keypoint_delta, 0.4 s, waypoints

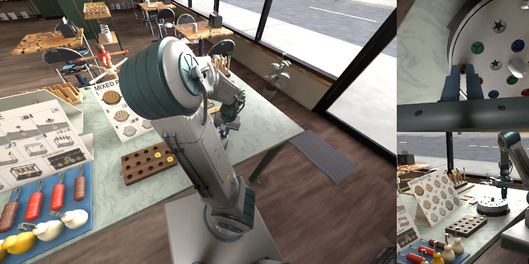R 123 537 424, 0 100 0, -95 0 30, 8. Camera 628, 0 77 63, 100 0 0

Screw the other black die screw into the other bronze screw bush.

R500500500511499493493499508
